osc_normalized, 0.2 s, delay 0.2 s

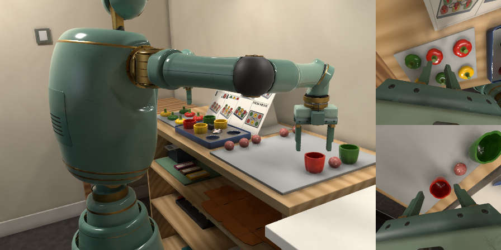R 444 -506 888, 0 1 -100, 74 -68 -1, 74. L 560 293 890, -1 1 -100, -62 -78 0, 31. Base. Camera -380 -1092 1244, 53 80 -27, 82 -57 -6

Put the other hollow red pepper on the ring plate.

[0.001, 0.000, -0.017, -0.004, 0.001, 0.001, -0.35, 0.000, 0.000, 0.000, 0.000, 0.000, 0.000, 0.44, 0.000, 0.000, 0.000]
